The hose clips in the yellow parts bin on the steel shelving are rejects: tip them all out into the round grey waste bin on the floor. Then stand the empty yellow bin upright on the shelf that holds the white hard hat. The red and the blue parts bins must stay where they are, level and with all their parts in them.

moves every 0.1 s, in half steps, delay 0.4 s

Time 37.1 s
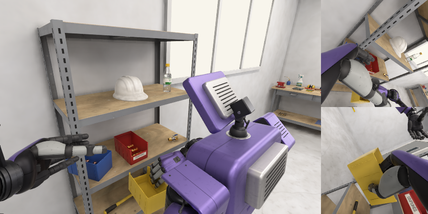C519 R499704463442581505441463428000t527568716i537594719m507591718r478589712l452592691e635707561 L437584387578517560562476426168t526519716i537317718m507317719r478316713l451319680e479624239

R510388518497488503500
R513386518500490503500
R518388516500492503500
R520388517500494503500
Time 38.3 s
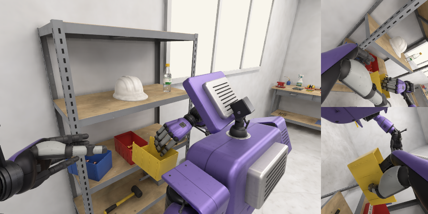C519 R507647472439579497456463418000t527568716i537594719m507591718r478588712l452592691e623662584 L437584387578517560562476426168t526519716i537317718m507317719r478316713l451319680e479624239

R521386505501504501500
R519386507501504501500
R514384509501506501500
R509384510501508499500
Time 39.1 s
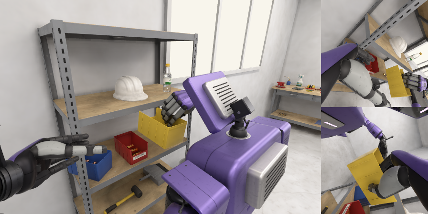C519 R517600477438579502454466418000t527568716i537594719m507591718r478588712l452592691e617622588 L437584387578516560562476425168t526519716i537317718m507317719r478316713l451319680e479624239

R484390518501514499500
R475392517501514499500
R462396515501518499500
R448406514503522500500
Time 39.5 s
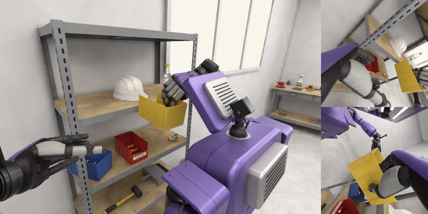C519 R517576481443582506448469420000t527568716i537594719m507591718r478588712l452592691e614599584 L437584387578516560562476425168t526519716i537317718m507317719r478316713l451319680e479624239

R433420507506526500500
R416436500507528502500
R404458492508528503500
R394478488508528506500
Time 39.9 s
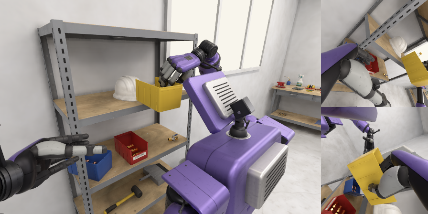C519 R512554486449585512439473426000t527568716i537594719m507591718r478588712l452592691e610578576 L437584387578517560562476425168t526519716i537317718m507317719r478316713l451319680e479624239

R390496483508526509500
R391506480508522512500
R392516482506518513500
R393520486504516513500e451514469
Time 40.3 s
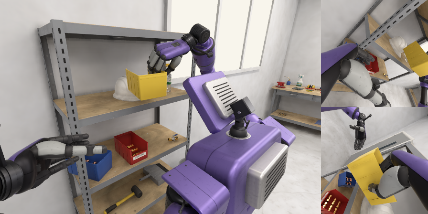C519 R495540487457587524425480437000t527568716i537594719m507591718r478588712l452592691e602559561 L437584387578517560562476425168t526519716i537317718m507317719r478316713l451319680e479624239

R394526490501512513500e459518478
R394528496499510514500t499517494i498487495m501495498l500499499e475508485
R396530505498508515500e495494488
R400530515496506517500e503488492
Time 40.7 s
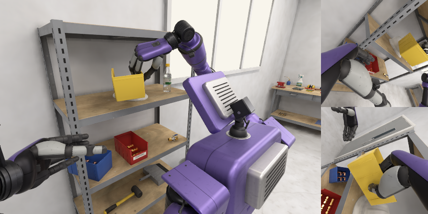C519 R471542485463586535415484451000t527568716i537594719m507591718r478588712l452592691e590552546 L437584387578517560562476425168t526519716i537317718m507317719r478316713l451319680e479624239

R404530525495504518500e504494499
R408532532492504518500e500498500
R420536537491506517500e497504503
R435536535492506515500e497508508
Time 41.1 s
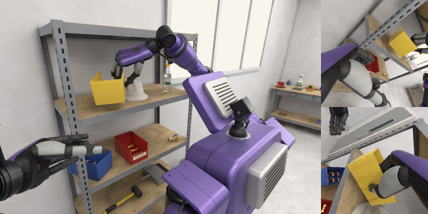C519 R448548484466586538410482459000t526568716i536594719m507591718r478588712l452592691e585547535 L437584387578517560562476425168t526519716i537317718m507317719r478316713l451319680e479624239

R461532525495502515500e499508517
R482528513498500513500e502516526
R497524506e500522530
R501522501500500508500e496524531
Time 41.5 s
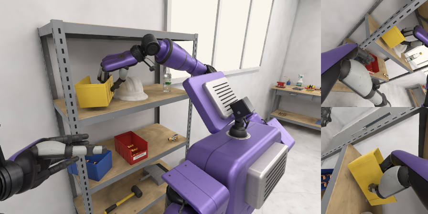C519 R427556490465586536409478465000t526568716i536594719m508591718r478588712l452592691e584542527 L437584387578517560562476426168t526519716i537317718m507317719r478316713l451319680e479624239

R501516501e490524525
R501510499e486524518
R503510497e482522510
L500500497499500499500
